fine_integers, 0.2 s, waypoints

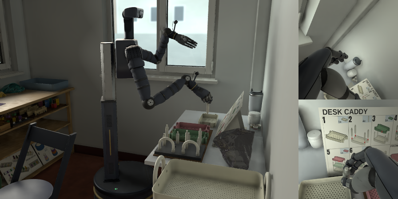R 586 -221 192, 43 34 -84, 62 -79 -1, 12, tips 15 35 124, 22 62 124, 4 61 122, -10 40 66, -21 39 59. L 540 115 584, 38 -86 -33, -84 -47 25, 96, tips 15 12 123, 21 -106 124, 4 -106 125, -13 -107 122, -28 -104 102. Base. Camera -30 -2039 690, 11 96 -25, 99 -11 0
58575,-22129,19246,-26853,-9245,-7935,1185,1466,3484,12427,2234,6235,12386,396,6105,12222,-973,4035,6645,-2124,3931,5935,53954,11546,58351,18830,-8875,11211,9600,1503,1197,12309,2112,-10564,12424,398,-10617,12530,-1257,-10691,12154,-2815,-10436,10222,0,0,0

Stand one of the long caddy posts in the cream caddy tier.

65217,-14000,18553,-25768,-11026,-7654,0,1464,4263,12213,2215,5923,12212,454,5790,12105,-968,3978,6631,-2141,3931,5928,53941,11531,58361,18823,-8878,11214,9600,1502,1195,12310,2112,-10562,12425,398,-10616,12531,-1257,-10692,12153,-2816,-10435,10223,-7,0,-11
